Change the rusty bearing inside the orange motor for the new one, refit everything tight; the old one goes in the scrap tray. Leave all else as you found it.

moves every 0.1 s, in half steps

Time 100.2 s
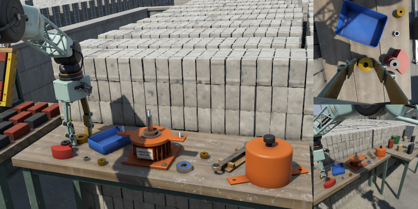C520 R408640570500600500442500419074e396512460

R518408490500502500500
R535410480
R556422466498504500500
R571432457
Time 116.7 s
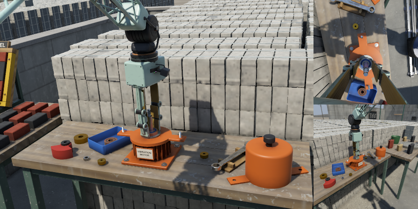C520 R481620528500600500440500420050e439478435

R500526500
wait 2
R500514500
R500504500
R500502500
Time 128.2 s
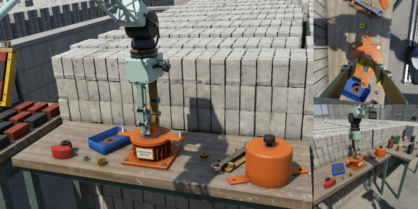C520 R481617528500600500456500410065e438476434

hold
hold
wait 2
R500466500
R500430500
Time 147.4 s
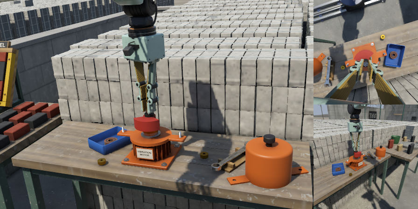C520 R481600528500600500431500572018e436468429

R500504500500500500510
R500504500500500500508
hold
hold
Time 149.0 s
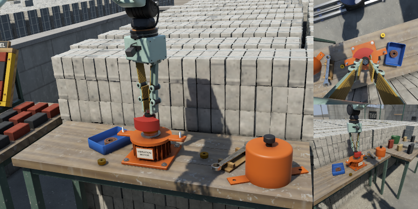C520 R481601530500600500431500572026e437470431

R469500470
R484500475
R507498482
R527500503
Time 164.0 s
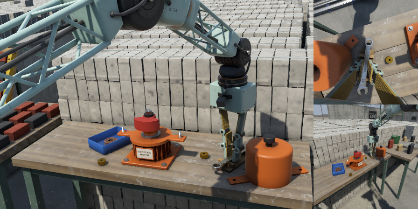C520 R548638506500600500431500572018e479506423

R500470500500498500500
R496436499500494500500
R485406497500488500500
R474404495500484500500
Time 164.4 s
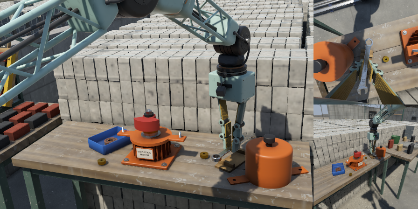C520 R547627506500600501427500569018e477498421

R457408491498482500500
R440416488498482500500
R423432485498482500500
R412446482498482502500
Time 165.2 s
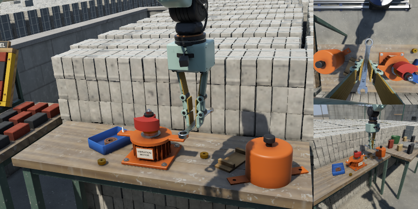C520 R515602499502600501412501547018e455460413

R404466479499482504500
R402468480497482505500
R404468479497482505500
R404470481496482503500
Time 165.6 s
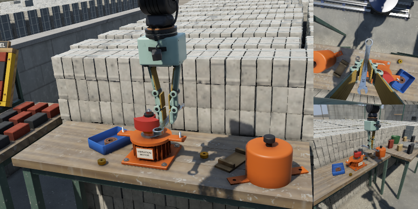C520 R494595494501600501406501535018e442446408

R410484482498482502500
R421504484498484502500
R447532489498486502500
R471550496499488504500
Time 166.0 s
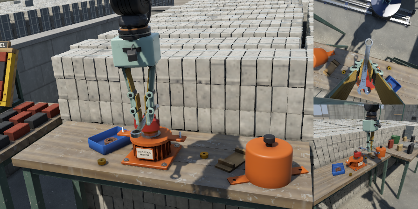C520 R478596490502600501403501523018e433440406

R489542508
R499518515
R500500512500500500500
R499500506
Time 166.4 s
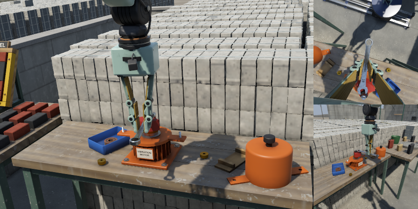C520 R476601492500600499402500520018e434444410

R498500502
hold
hold
R500500502
R501500506
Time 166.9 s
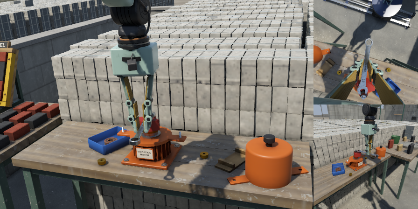C520 R476601493500600500402500520018e434444410

R502500510
R500498510
R500500510
R500500510
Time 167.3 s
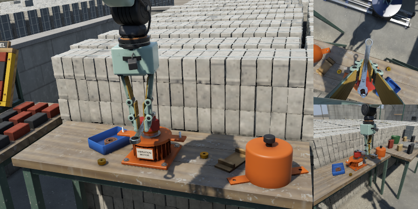C520 R476601495500600499402500520018e434445411

R500500508502500500500
hold
hold
hold
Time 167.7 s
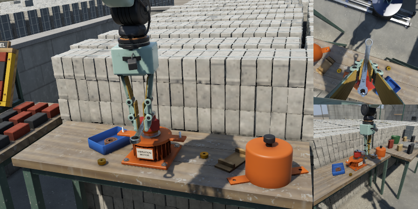C520 R476602496500600500402500520018e434445412

R499498506
R500500512
R499500516
R499500516
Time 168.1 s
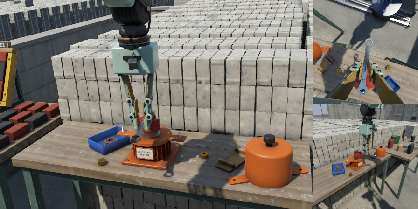C520 R476602498500600500402500520018e434447413

R499498513
R497498507
R491498504502510500500
R480498504502520500500
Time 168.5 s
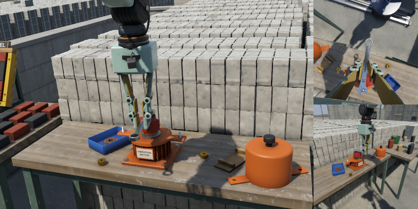C520 R475602500500600500403500523018e433447414

R471498508500528500500
R468498513500534502500
R466498515503534504500
R465498520503536505500
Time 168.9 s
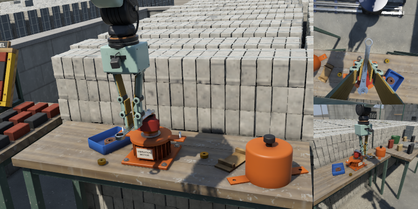C520 R468602502502600499411502546018e429447415

R466498521503538505500
R466500525503538504500
R469500527505538503500
R471500528505538503500
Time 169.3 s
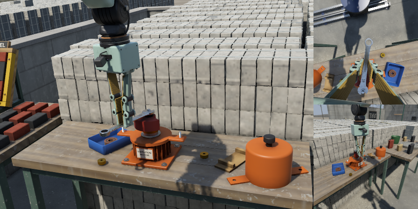C520 R461602506502600499428502570018e425448418

R474500532505538505500
R474500534505540503500
R477500536505540503500
R481500537505538503500
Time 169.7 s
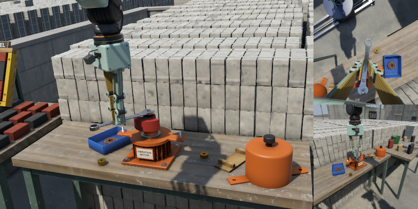C520 R456601513501600498452502588018e422451422

R483500538507538503500
R486502540506540501500
R488502541506540501500
R493502542506540501500
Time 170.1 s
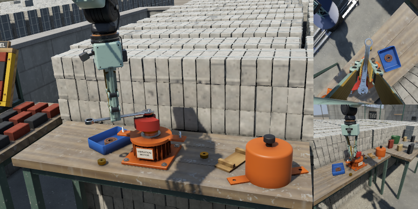C520 R453601521501600498479502598018e420456427

R495500544507540503500
R499502543506540501500
R501502543506540501500
R505502544506540501500
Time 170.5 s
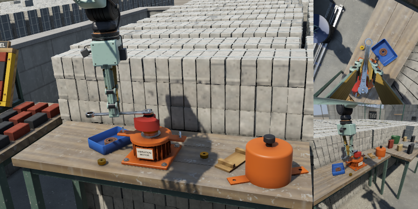C520 R452601529500600497508503600018e420463432

R507502543508540500500
R511502543508540498500
R515502542508540498500
R517504543506542499500
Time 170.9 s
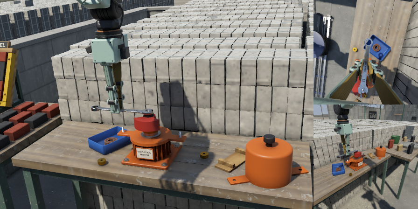C520 R453601538499600497536503593018e421470436

R521504541506542499500
R523504540508542498500
R526504537508542498500
R530504537507542496500
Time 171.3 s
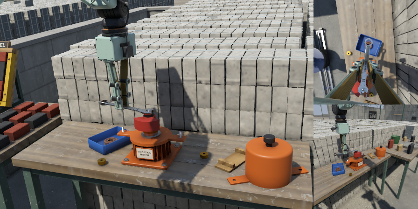C520 R457601545498600498561503579018e424479441

R532504534505542497500
R533504530505540497500
R523504522507526496500
R512504510507512496500
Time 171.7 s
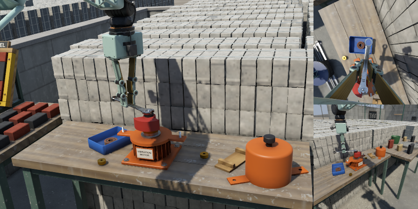C520 R462601551498600498578503562018e427487444

R507504505
hold
hold
R510504508502508500500
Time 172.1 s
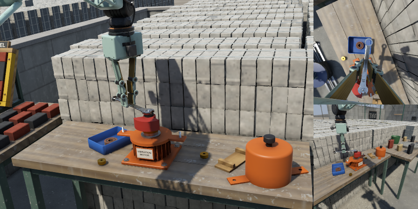C520 R462601551499600499579501562018e426485443

R512504510502510500500
hold
R507502505504506499500
hold
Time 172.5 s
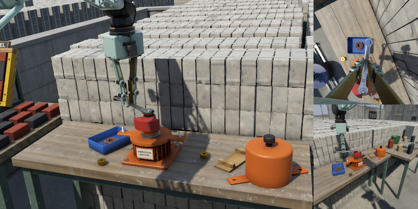C520 R463601551499600499580501559018e427487444

hold
R512502508504510499500
R515502511504514499500
R515502511
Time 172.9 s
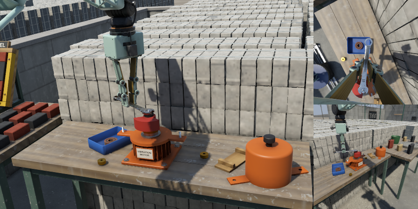C520 R463601551499600499581502559018e427487444

hold
hold
R503502504504500499500
R493502497504488499500
R487502497504486499500
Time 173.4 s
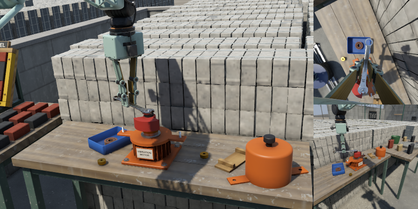C520 R462601551499600500580501561018e426486443

R480500502502488500500
R469492519
R463482530498496500500
R481448518500484498500
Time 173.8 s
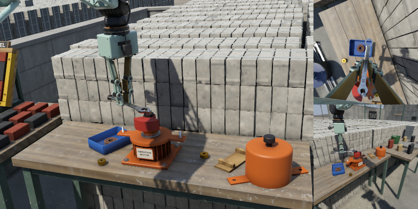C520 R457600554499600500577501564018e423486445

R513418495502470500500
R553422471502464502500
R582460454500462502500
R595496447498462502500
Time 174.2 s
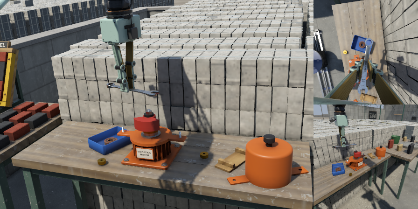C520 R465587550500600501558499581018e427478439

R597510445498464500500
R599520447498464498500
R597518445497464496500
R597516447499464496500
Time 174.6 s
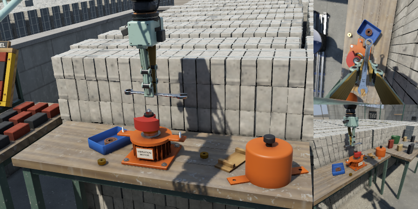C520 R484589540499600501537500593018e439477434

R597516447500464498500
R597518447500462498500
R597520447500462498500
R597518447500464498500
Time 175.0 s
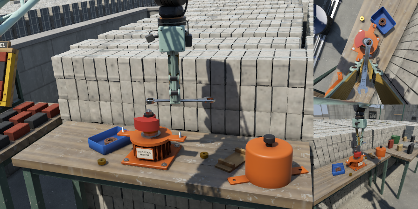C520 R507594527499600501506499600018e451478428

R597518447500464498500
R597520447500464498500
R595522447499464496500
R594528450499464496500
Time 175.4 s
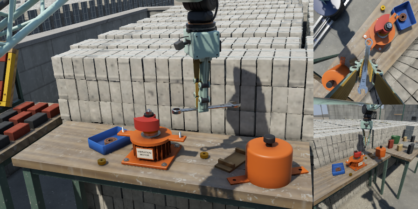C520 R528598516499600501478499598018e463482423

R588540451499464496500
R577564457500462498500
R562582467500462498500
R541596479499464496500
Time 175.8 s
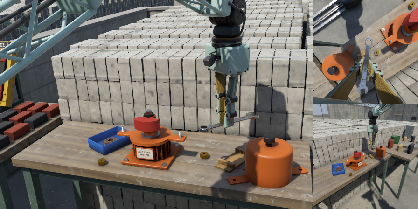C520 R545611507498600500452499588018e474492420

R522602489501466496500
R507590496501470496500
R502566498502478498500
R498536500502488498500
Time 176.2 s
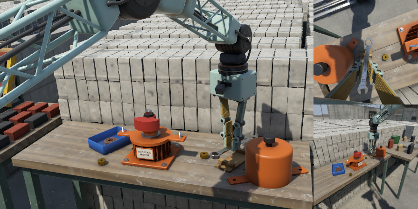C520 R548630506499600500434500575018e478501422

R498514500500494498500
R498502500500498500500
hold
hold
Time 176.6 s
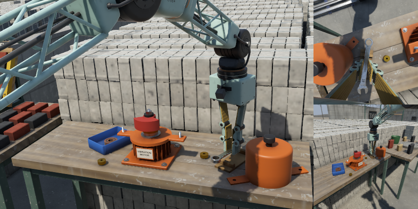C520 R548632506500600500432500573018e478502422

R500514502
R500528502
R498534502
R498526500500500498522
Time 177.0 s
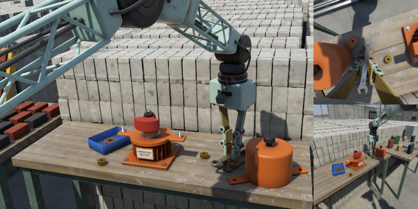C520 R547637506499600500432500573018e479505423

R500512500
hold
hold
hold
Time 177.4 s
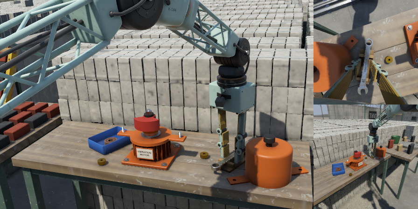C520 R547638506500600500432500573040e478506423

R500502500
hold
hold
R500470500
R502436498500502500503
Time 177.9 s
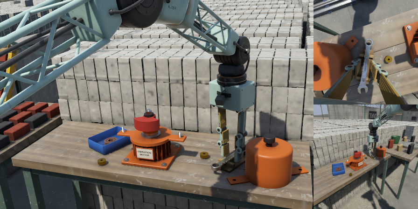C520 R548635506500600500432500573040e478505423

R505408493500502500503
R512404487500502500505
R522406479500504502500
R532406469500504502503
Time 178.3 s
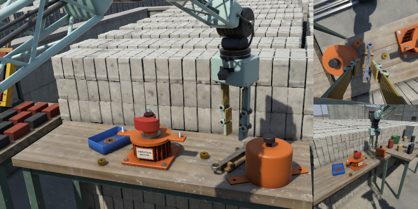C520 R551614503501600501434500575048e477493418

R542416458498504502500
R547424451
R552436444498504500500
R554448444498504500504
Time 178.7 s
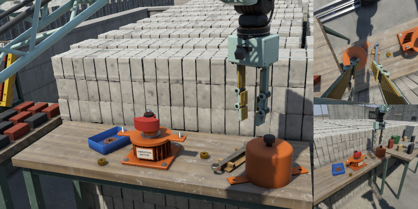C520 R561599492500600501436500577051e481485410

R552466446
R547488451498502500500
R532520467
R517540482498502500500
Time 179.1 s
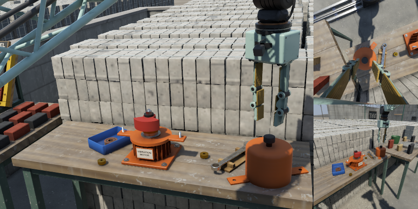C520 R570598483499600500437499577052e486485405

R505536495
R502516498
R500500500
hold
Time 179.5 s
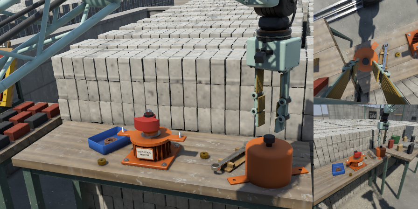C520 R570602483500600500437500578052e487487405

R500502500
hold
R500506500
R500528500
R502550500
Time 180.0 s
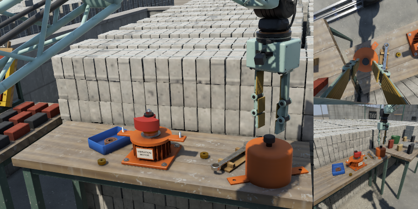C520 R570604483500600500437500578052e488488405

R502562500
R502554500502502500500
R500530500
hold
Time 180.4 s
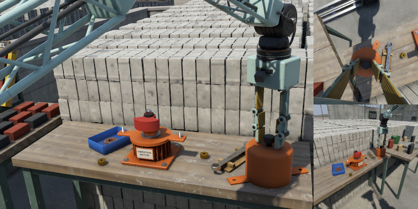C520 R571615483499600500438500578052e489492406

hold
R500500500500500498460
R500502500500500500460
R500500500500500500460
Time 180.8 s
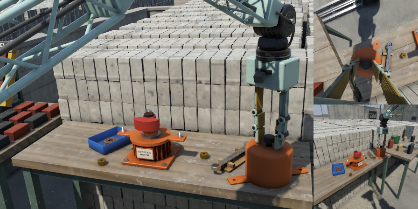C520 R570615483500600500438500578051e489492406

R502500500500500500460
R500500500500500500461
hold
R500498500
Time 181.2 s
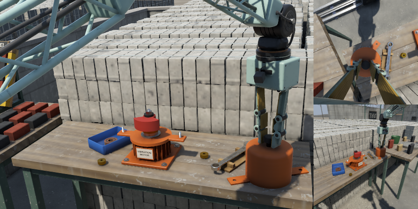C520 R571615483500600500438500578032e489492406

hold
hold
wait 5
R500466500500502500500
R500432500500504500500
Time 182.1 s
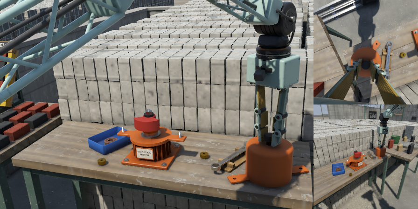C520 R571611483500600500439500579032e489491406

R498400500500508500500
R493392506500510500500
R473398516500512500500
R450410527500512500500
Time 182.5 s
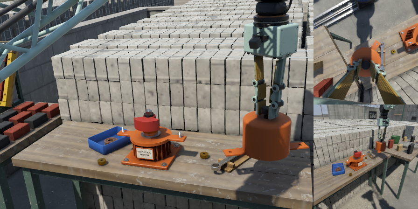C520 R567590485500600500445500584032e485482404

R428432538500510500500
R415448544500510500500
R410458547500512500500
R407458546498512502500
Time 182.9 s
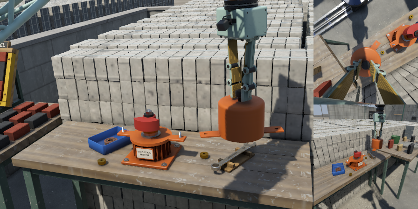C520 R551581493501600500452500588032e473470407

R409458546498510502500
R411460545500510502500
R411460545500512502500
R410458547500512502500
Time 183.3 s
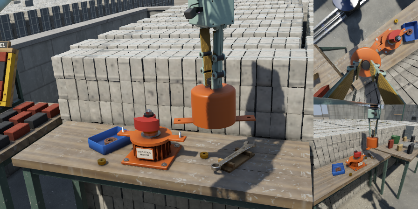C520 R530572504501600500461500592032e461463411

R410458547500510502500
R409460546500510502500
R411460545500512502500
R412458547500512502500
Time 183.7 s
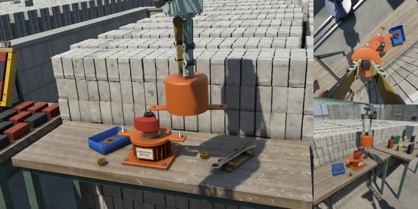C520 R510564513501600500469501595032e450458414

R411458545500510502500
R410462547500510502500
R411462545500510502500
R417468544500510502500
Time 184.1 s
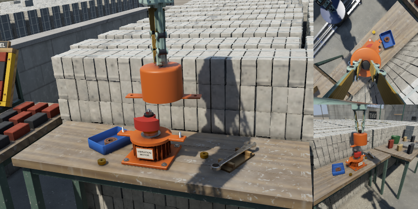C520 R491556523500600499476501597032e439456419

R428496538502510502500
R443530530502510502500
R466562515500510502500
R487578507500508502500
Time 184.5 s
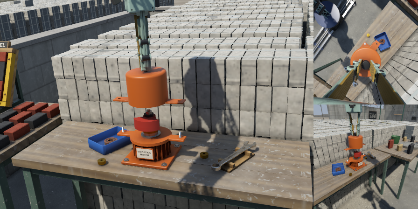C520 R481564528501600500484501599032e433457422

R500588500
R502584498
R502572498
R500558498
